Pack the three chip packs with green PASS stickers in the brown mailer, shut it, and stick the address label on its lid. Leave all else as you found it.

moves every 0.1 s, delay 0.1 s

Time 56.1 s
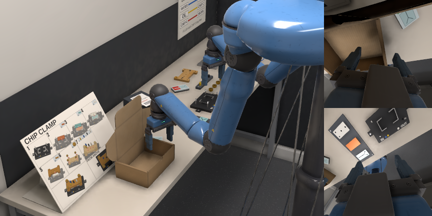C529 R554746754500600500578500562094e605713698 L493773663500600500578500562094e544731604

hold
L501496501501500501500
L503489503503500503500
L507481507506500505500
L511475511509500507500
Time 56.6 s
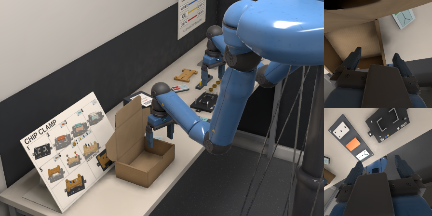C529 R554747754500600500578500562094e605713698 L494769665496600505578500562094e546731603

L511476513509500507500
L510483512507500505500
L506491508504500502500
L502497504502500501500
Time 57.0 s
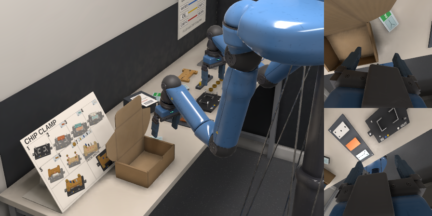C529 R555746754500600500578500562094e605713698 L499761670488598515578500562094e549732600

hold
hold
L500500499
B501499503
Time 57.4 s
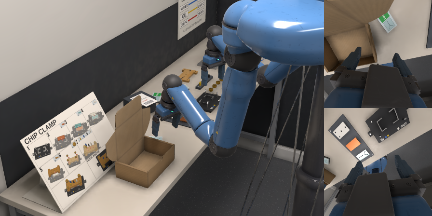C529 R554746754500600500578500562094e605713698 L498761670487598516578500562094e549732600

B503496511
B506491523
B509487534
B512483544
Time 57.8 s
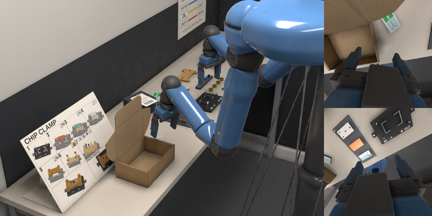C529 R546746754500600500574500567094e600713701 L496761666486598515574500567094e551732600

B514480553
R500500501 B516478561
B518476567
B520474572
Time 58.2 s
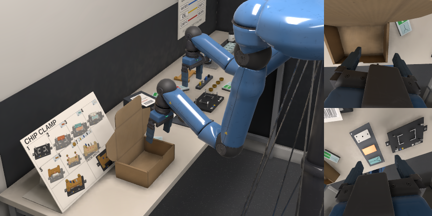C529 R524746751500600500561500579094e586713708 L490761656484598512561500579094e556732601

B521473576
B522472578
B522472578
B521473576
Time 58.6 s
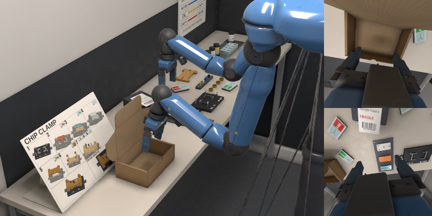C529 R495746741500600500541500591094e566713714 L484761641482598508541500591094e562732602

B520474572
B518476567
B516478560
B514481553
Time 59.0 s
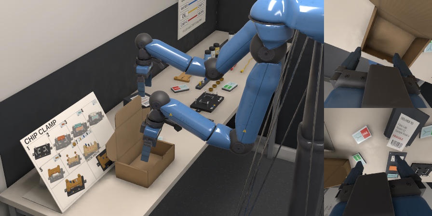C529 R472746727500600500521500598094e547713715 L482761627480598504521500598094e566732605

B511484544
B508488533
B506492522
B503496512
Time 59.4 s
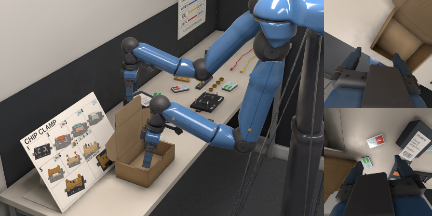C529 R461747718500600500510500599094e537713714 L483761619480598502510500599094e568732607

hold
hold
hold
hold
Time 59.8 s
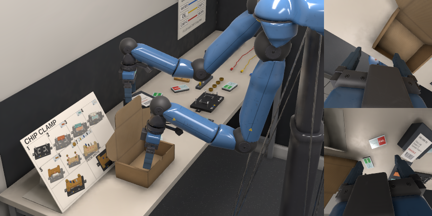C529 R461746717500600500510500600094e537713714 L483761618480598502510500600094e569732607

hold
R500501502500501500478 L500500502500500500478
R503502510500506500500 L503499510
R509503521501512501500 L507497522499500500500
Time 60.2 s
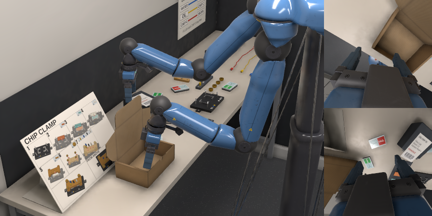C529 R462747719500600500513500599094e537713715 L483761620480598502510500600087e569732607

R516506536502521502500 L512496539499499500500
R521508550503529502500 L516497553499499500500
R523510557503533502500 L519498560499499500500
R523511558503534503500 L519498561499499500500
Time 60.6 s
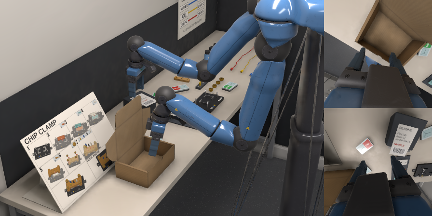C529 R468749735498600504545498589072e543717720 L488760638480598500509502600072e569732610

R523511558503534503500 L518499561499499501500
R523510557504534502500 L517499561500499502500
R524509557504534502500 L515500562500499502500
R526509556504534503500 L512502562501499503500
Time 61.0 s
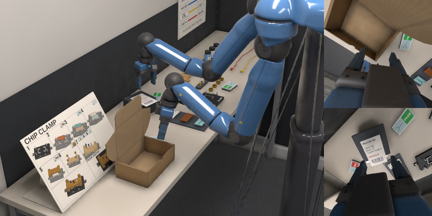C529 R479755764497599510587497549072e551721730 L496760668477597497506504600072e566730620

R525512555504534504500 L505509560502498504500
R523517552504534503500 L499517555502497505500
R516526544503531502500 L491524543503498505500
R507534533502527501500 L486526528504499505500
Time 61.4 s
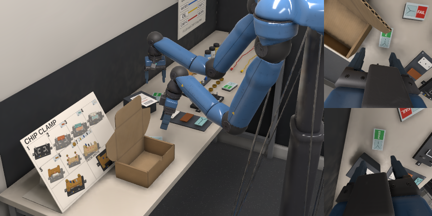C529 R488763787500599516600500500072e555721736 L496766692471596498503503600072e562726632

R500532518502519500500 L488519513503499503500
R497524506501511499500 L493509503
R497512500 L497503499501500501500
R499503499500501500500
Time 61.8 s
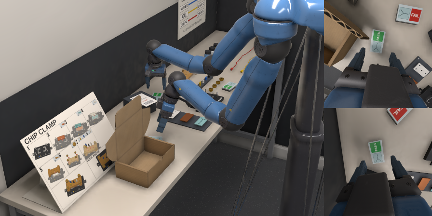C529 R488774792504599517598500480072e553719739 L493772695468595500502501600072e561726633

hold
hold
R500507502 L499506499
R500514505 L498515498
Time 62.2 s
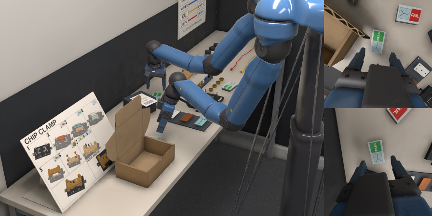C529 R488775793504599517598500480072e553718739 L493773695467595500502500600072e561726633

R500522507 L497524498
R500527508 L495529498
R501526507 L495528498
R501520505 L495522499
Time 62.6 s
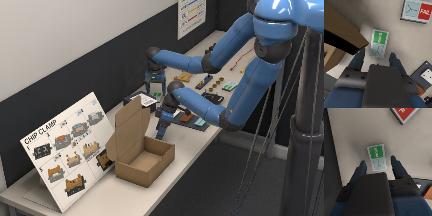C529 R488786796504599516598499480072e551717741 L491785694468595500502501600072e561726633

R501513503 L496514500
R500506502 L497508500
R500502500
hold
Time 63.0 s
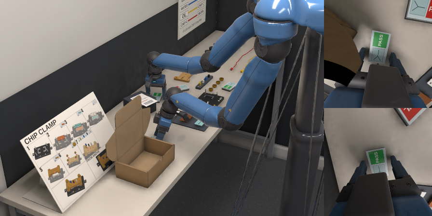C529 R488790797504599517598500480072e550716742 L489789694467595500502500600072e560725633

hold
L501500500
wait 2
R500500500500500500473 L500500499500500500473
hold
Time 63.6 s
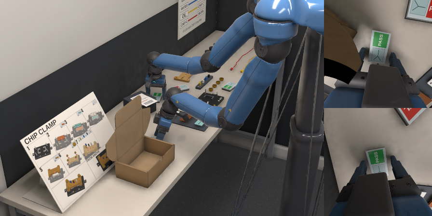C529 R488790797504599517598500480072e550716742 L489789694467595500502500600072e560725633

hold
hold
hold
hold
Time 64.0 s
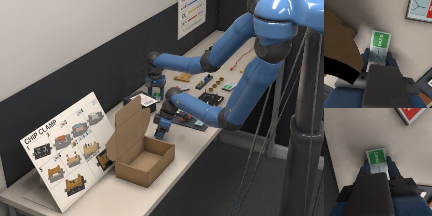C529 R488790797504599517598500480049e550716742 L489789694467595500502500600049e560725633

R500495499 L502495500
R500488498 L504488500
R502477495500499500500 L509479499
R504465491501498500500 L517469497500501500500
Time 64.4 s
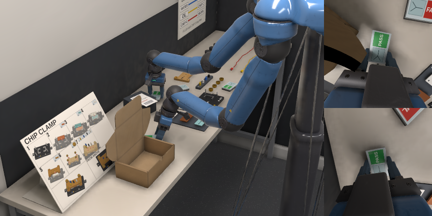C529 R488786796504599517598500480049e551717742 L491786694467595500502500600049e560726632

R511460484500495501500 L526464491501503500500
R521459476500492501500 L536465482501505499500
R527462465500488502500 L541466473500506500500
R527468454499485502500 L539466464500506501500
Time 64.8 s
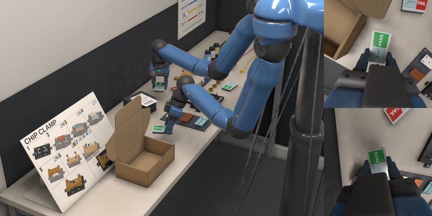C529 R496767786499598518600503492049e562725733 L505769687467594504509499600049e571731622

R523475445499484502500 L532470454500505501500
R516483438499484502500 L523477445500504500500
R510491434499484501500 L515485438500502499500
R505496432499485501500 L511492434500500497500
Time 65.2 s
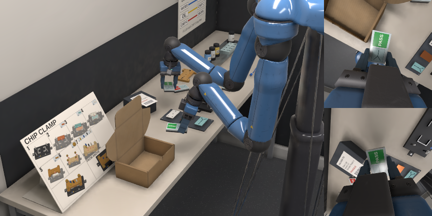C529 R504759760491598516598506516049e576731720 L517758665467594507515498599049e584733604

R503498432499486502500 L510499433500499495500
R503500432500486502500 L511504432499498494500
R504501432500485502500 L513506432497498495500
R503501431499485502500 L514506433496498495500
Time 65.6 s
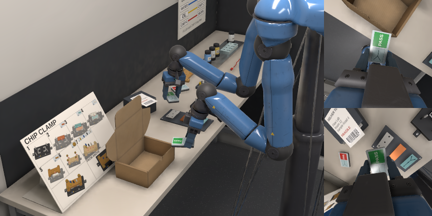C529 R506758730486598514593508537049e587733713 L522759636475597506513497599049e601731594

R502500431499485502500 L514506440497498495500
R500499431498484502500 L511506453497498497500
R497499431498484501500 L507504469498498498500
R492499431498484499500 L503502485
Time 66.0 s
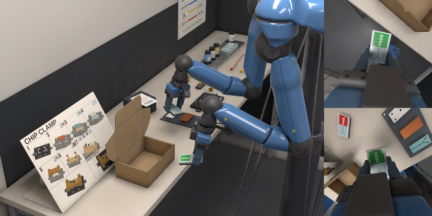C529 R507758700480598509581511557049e590733711 L528761615480598503510499600049e614728598

R487499432498484498500
R481499433499484498500
R475501435500484498500
R469503438500485497500
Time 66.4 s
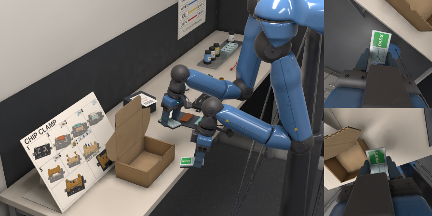C529 R500758672482598504566509575049e576731703 L528761614480598502510500600049e614728599

R465506443502487497500
R462512448504488498500
R465515457504490498500
R473514469504493499500
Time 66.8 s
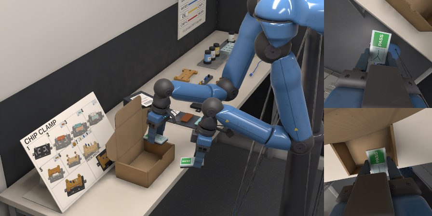C529 R487762651485599506553503585049e562725692 L528761614480598502510500600049e614728599

R483510482503496501500
R493505493501498501500
hold
hold
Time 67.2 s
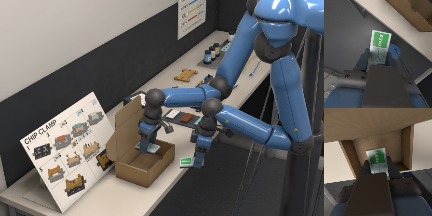C529 R481765644485598509549500587049e555720685 L528761614480598502510500600049e614728599

hold
R498506500
R496514501
R495523503500499500500
